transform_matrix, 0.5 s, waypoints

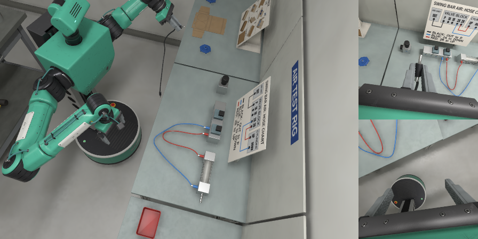R 464 -277 1204, 13 1 -99, 1 -100 -1, 110. L 483 283 1384, 69 19 -70, 25 -97 -1, 14. Base. Camera 862 -562 2177, -16 44 -89, 88 46 7
right matrix: 0.991 0.008 0.133 0.464 0.007 -1.000 0.009 -0.277 0.133 -0.008 -0.991 1.204; gripper: 0.110
left matrix: 0.675 0.249 0.695 0.483 0.166 -0.969 0.186 0.283 0.719 -0.010 -0.695 1.384; gripper: 0.014
base: 0.000 0.000 0.000

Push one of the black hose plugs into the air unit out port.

right matrix: 0.991 0.008 0.136 0.462 0.007 -1.000 0.008 -0.277 0.136 -0.007 -0.991 1.205
left matrix: 0.679 0.251 0.690 0.480 0.174 -0.968 0.181 0.282 0.713 -0.003 -0.701 1.384; gripper: 0.000
